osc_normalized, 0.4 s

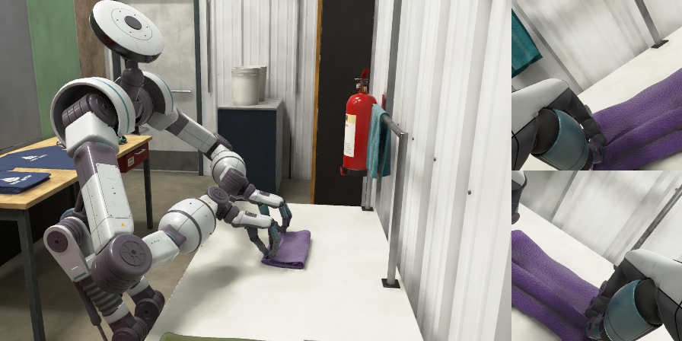R 581 -64 842, 34 1 -94, 94 2 34, 0, tips 23 45 154, 31 66 156, 5 62 154. L 597 140 840, 33 1 -94, -94 -2 -33, 0, tips 21 -55 151, 29 -71 155, 6 -67 153. Base. Camera 739 -1475 1502, -14 96 -26, 99 15 0

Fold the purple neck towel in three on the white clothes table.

[0.089, -0.006, 0.068, 0.000, 0.000, 0.000, 1.00, 0.000, 0.000, 0.000, 0.000, 0.000, 0.000, 0.000, 0.000, 0.000, 0.091, 0.000, 0.071, 0.000, 0.000, 0.000, 1.00, 0.000, 0.000, 0.000, 0.000, 0.000, 0.000, 0.002, 0.006, 0.004, 0.000, 0.000, 0.000]
